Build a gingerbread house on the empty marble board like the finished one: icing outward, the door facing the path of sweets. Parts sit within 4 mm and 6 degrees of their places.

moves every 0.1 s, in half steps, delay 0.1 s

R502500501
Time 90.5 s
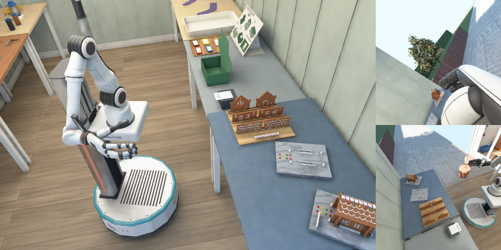C543 R415725479595494531531503405136t521485675i530648677m506649678r482650673l460647646e369649546

hold
Ri501500500m501500500r500485502l500497502
Ri503500500m502500500r501441491l502469509
Rm503500500r502417458l509424494
Ri502501500r503433425l510416454
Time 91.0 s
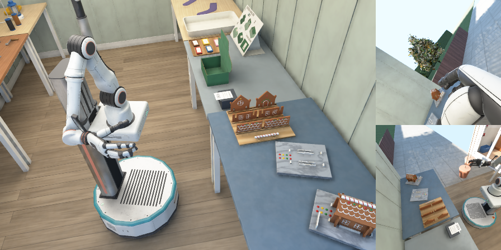C543 R415725479595494531531504405136t521485675i532648677m507649678r483604669l462623654e369649546

Rr502472437l506449436
Rr501496469l501488453
Rr501500493l500502480
Rr500500497l501500495
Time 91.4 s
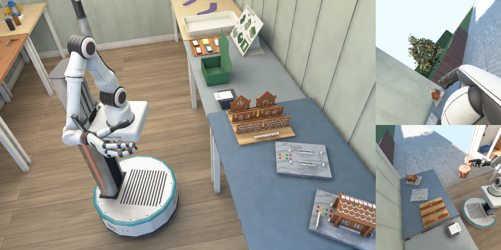C543 R415725479595494531531504405136t521484675i533648677m509649678r485557596l469554590e369649546

Rr500500498l501500497 B503499500
Rl501501498 B512498500
B525497500
B537495500
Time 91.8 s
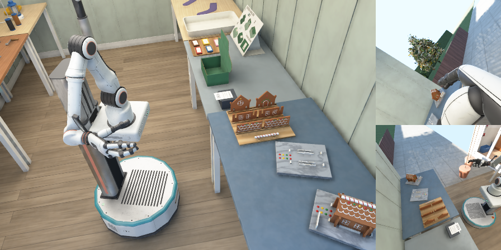C543 R418725478595494531531503405136t521484675i533648677m509649678r486557594l470555585e371649545

B547493500
B554491500
B559491500
B562491500
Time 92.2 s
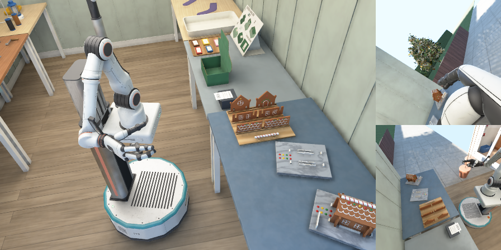C543 R439725472595494531531504405136t521484675i533648677m509649678r486557594l470555585e390649540

B563491500
B561491500
B556491500
B548492500
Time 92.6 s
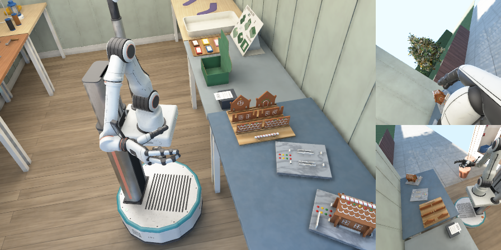C543 R466725464595494531531504405136t521484675i533648677m509649678r486557594l470555585e416649532

B539494499
B529496499
B516498500
hold
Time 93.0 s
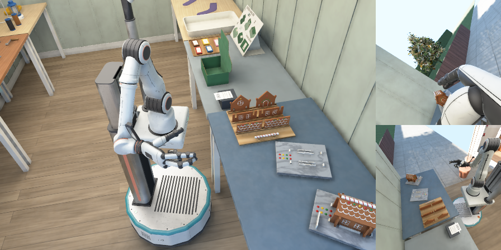C543 R481725460595494531531504405136t521484675i533648677m509649678r486557594l470555585e433649527

hold
hold
hold
hold
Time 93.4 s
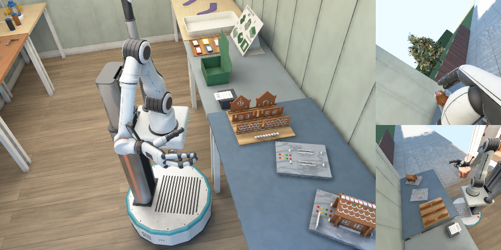C543 R481725460595494531531504405136t521484675i533648677m509649678r486557594l470555585e434649527

R506476505496494505500t500504501i501495501m500496500
R513450513493486512500t500510502i501490501m500490500
R521436521492478517500t500511501i500490500m500488500
R528434529494472521500t500512500m500488500
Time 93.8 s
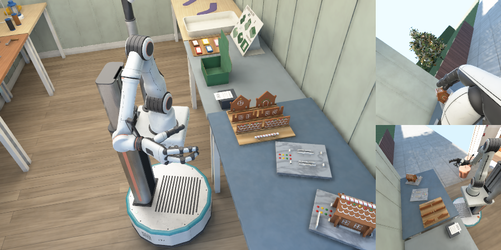C543 R482718462593501538538503407127t522492677i534638680m509642678r486557594l470555585e437647532

R533440533500470523500t500510500i500493499m500488500
R536450535504470524500t500511500i500490500m500488500
R539460538507472523500t500512500i500489500m500488500
R539468538510472523500t500510500i500489500m500488500
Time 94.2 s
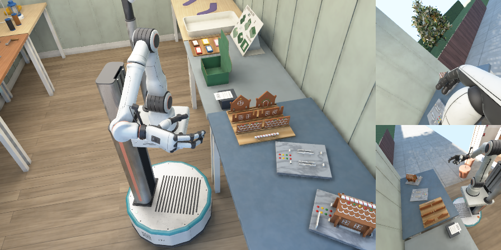C543 R489707470581515557556512418099t522506677i533627678m509626678r486557594l470555585e443646544

R539474541510474523500t500510500i500489500m500488500
R539480541512476524500t500509500i500489500m500488500
R539484541510476526500t500509500i500488500m500488500
R541488539510476526500t500509500i500488500m500489500
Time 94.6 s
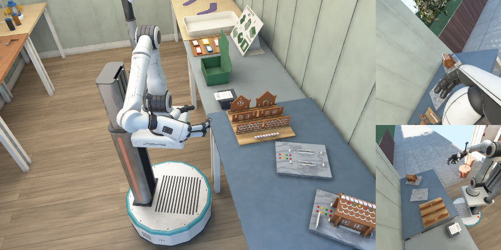C543 R497703480565523573566530431071t522519677i533612678m509610678r486557594l470555585e444646551

R539490541509476527500t500510500i500494500m500495500
R541494542509478527500t500510500i500494500m500496500
R541496542508478529500t500501499m500497499r500500499l500500499
R541498542508478529500t499500500m500499500r500501500
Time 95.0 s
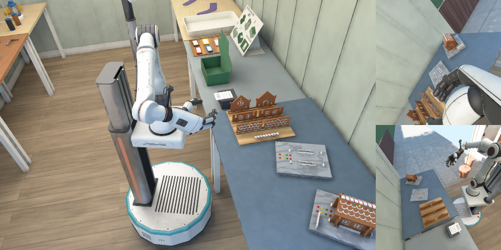C543 R504701490545529584569549447049t522531677i533602678m509601678r486557594l470555585e444646553

R541500542507478530500t500501500
R543502543504480531500t500506500i500498500m500499500r500500499l500500499
R544504544502480530500t500502500i500500499m501500500r500500501l501500500
R543506546500480530500t500501500r500500501
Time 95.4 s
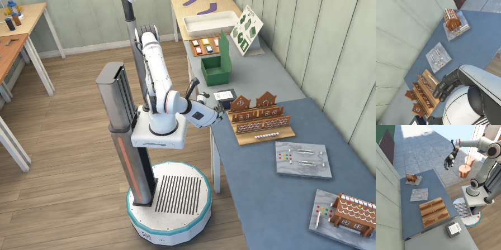C543 R512702499523533591563567460045t522533677i533599678m509600678r486557593l469555584e443646551

R543508546498482532500i500501500m500501500r500500501
R542508547497482530500
R543510549495482529500
R543512549492484530500
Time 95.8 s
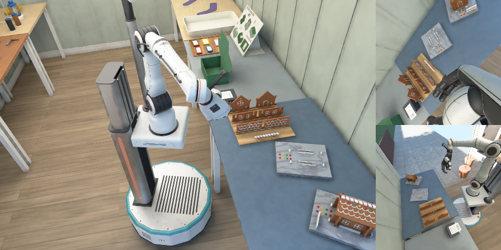C543 R520704510501537593550580468046t521533677i533600678m509601678r486557594l470555584e444646548

R544512551490484530500
R545514553487484530500
R547516554484486528500
R546520555482488527500
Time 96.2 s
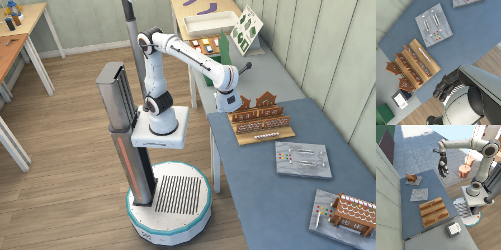C543 R529707521480543588534587466046t521533677i533600678m509601678r486557594l470555584e449646543

R544520557479488524500
R544522557476488524500
R543524559473490522500
R545526560473492519500
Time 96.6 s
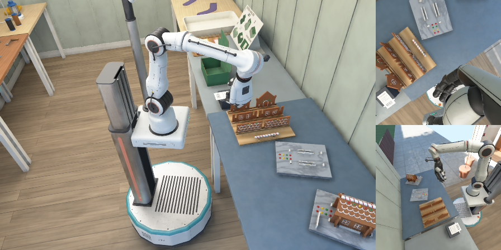C543 R538713532462551577520586453046t521533677i533600678m509601678r486557594l470555584e457647541

R545528560471494518500
R543532559469494514500
R542534560469494511500
R539534561467496510500
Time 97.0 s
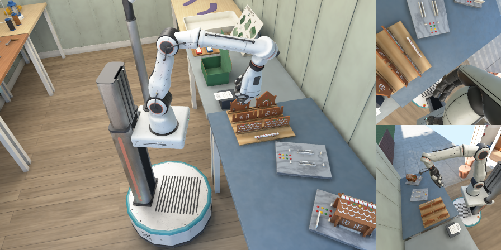C543 R547720544451562561513574434046t521533677i533600678m509601678r486557594l470555584e468649543

R539538561465498506500
R538540559465498503500
R534542557466498502500
R534546557464498500500
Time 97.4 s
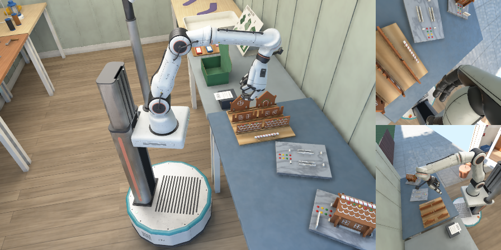C543 R556729556446573541511554417046t521533677i533600678m509601678r486557594l470555584e479653549

R534550554464498498500
R532554553465498496500
R529558550466498494500
R526564548465498493500
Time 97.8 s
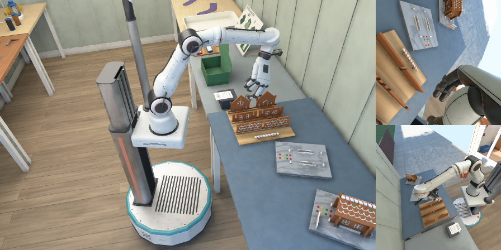C543 R564741567446582518513529405046t521533677i533600678m509601678r486557594l470555584e490659559

R524570544465498493500
R519574540468498493500
R514566528473498492500
R507550518481498495500
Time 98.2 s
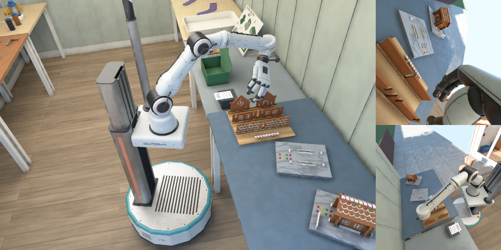C543 R570757575450586494515502401046t521533677i533600678m509601678r486557594l470555584e500669571

R502526507491498498500
hold
R497498498501500498500
hold
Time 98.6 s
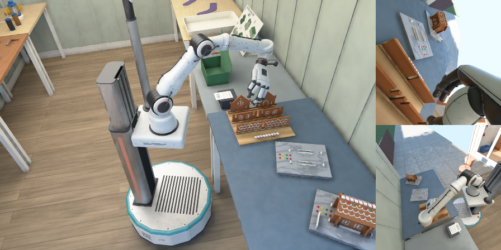C543 R571762576451586487517495402046t521533677i533600678m509601678r486557594l470555584e503674575

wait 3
R497498498
R495496496
hold
hold
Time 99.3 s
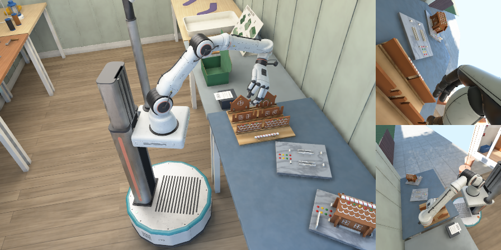C543 R571762576451586488516495401046t521533677i533600678m509601678r486557594l470555584e503674575

hold
R492520497t500505500i500495500m500495500
R486544495
R484560495501498498500t500505500i500495500m500495500
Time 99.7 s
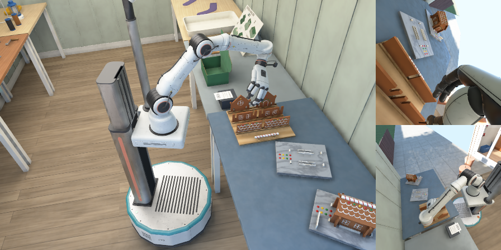C543 R570765576451586488516495401041t522535677i533597678m509598678r486557594l470555584e503674575

R482562497t500504500i500495500m500495500
R481560495501498498500t500504500i500495500m500495500
R482558497t500504500i500495500m500495500
R485550496t500504500i500495500m500495500
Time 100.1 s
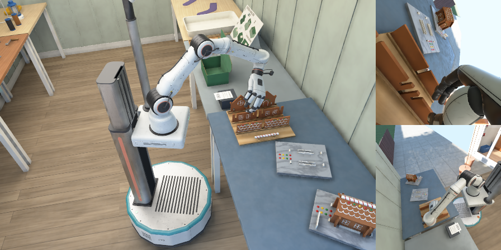C543 R566779575451586487518496402029t522541677i533591678m509591678r486557594l470555584e504675576

R487542497t500504500i500495500m500495500
R490528497t499504500i500495500m500495500
R494516498t499504500i500495500m500495500
R497506498t500505500i500495500m500495500
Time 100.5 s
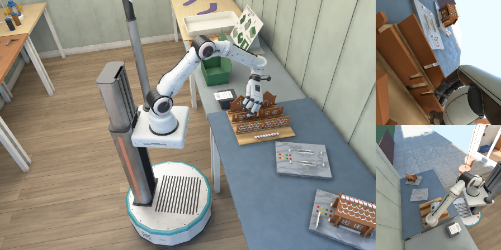C543 R564788575451586487518496402018t521546677i533584678m509585678r486557594l470555584e505677577

Rt500505500i500495500m500495500
R497498498t500505500i500494500m500495500
Rt500505500i500494500m500495500
Rt500501500i500499500m500495500
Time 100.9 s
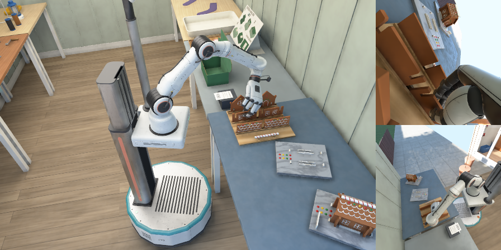C543 R564789575452587488518496402006t521551677i534579679m509579678r486557594l470555584e505677577

Rt500503499i500497499m500499500
R498496499t500507497i499496498m500499498r500500498l500500499
R498486499t501511497i499494498m500498498r500500496l500500496
R498474499t501512497i498494498m500496498r500500496l501500496
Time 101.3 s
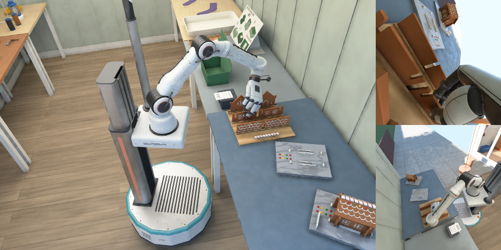C543 R564788575451587488518496402004t522552677i534578678m509577678r486557593l470555584e505677577

R498454499t501511497r500500496l501501496
R497440498498498499500i498493498r500500496l501501496
R499432494502488494500r500501496
R503430492503478490500r500501496l500501497
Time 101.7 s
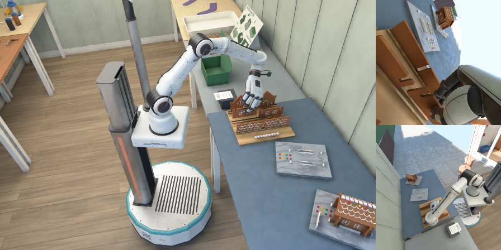C543 R564778575453587487519496402004t521553677i534578679m509578678r486557587l470556578e502673576

R506428489503472487500r500501496l500501497
R507430488503468487500
R509436485500466487500t501510497r499501497l500501497
R512442481500466487500
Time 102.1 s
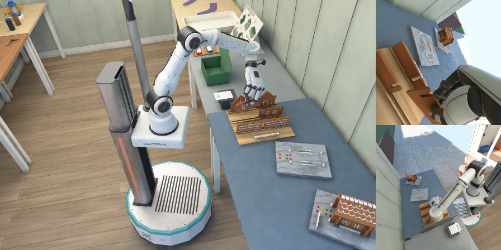C543 R567763572465592480540495409003t521553677i533577679m509578678r486558583l470558575e489662571

R513450480500464487500r499502498l500501498
R514454478499464489500
R517460478497466488500
R520464475497466488500m499495497r500502499l500501500
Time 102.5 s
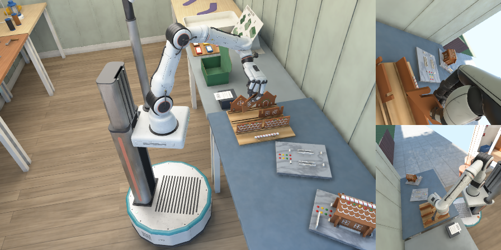C543 R571753567479594472563491423003t521553677i533577679m509578678r485560580l469559572e477654565

R520468470497464490500
R522472469497464490500
R523476467496464489500
R526480467495464491500
